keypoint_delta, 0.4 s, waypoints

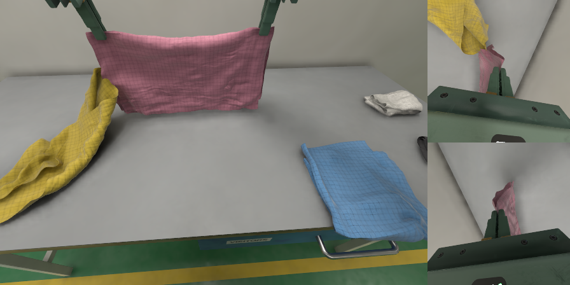R 112 117 446, -5 96 28, 5 28 -96, 2. L -242 118 422, -2 96 29, -6 -29 95, 2. Base. Head 0 48. Camera 488, 0 74 67, 100 0 0

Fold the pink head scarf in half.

R514504496499500498499498507 L514505495499500498499498507 B500500500
